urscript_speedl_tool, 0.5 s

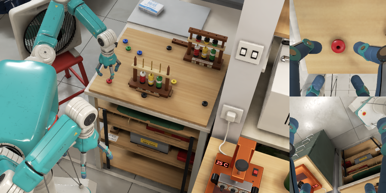R -151 1152 742, 0 100 0, 6 0 100, 126, tips 0 -73 123, 72 0 123, 0 72 123, -72 0 123. L -137 1512 1450, 0 100 0, 91 0 40, 61, tips 0 37 123, 37 0 123, 0 -37 123, -38 0 123. Base. Camera 2349, 2 76 65, 100 -3 0

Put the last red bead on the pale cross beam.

speedl(in_tool([0.000, 0.000, 0.000, 0.00, 0.00, 0.00]), a=5) # right
rq_move(0) # right
set_thumb([0.000, 0.000, 0.000]) # right
set_index([0.000, 0.000, 0.000]) # right
set_middle([0.000, 0.000, 0.000]) # right
set_ring([0.000, 0.000, 0.000]) # right
speedl(in_tool([-0.001, 0.002, 0.095, 0.00, 0.00, 0.00]), a=5) # left
rq_move(169) # left
set_thumb([0.000, -0.011, 0.000]) # left
set_index([-0.010, 0.000, 0.000]) # left
set_middle([0.000, 0.010, 0.000]) # left
set_ring([0.010, 0.000, 0.000]) # left
set_base([0.000, 0.000, 0.000])
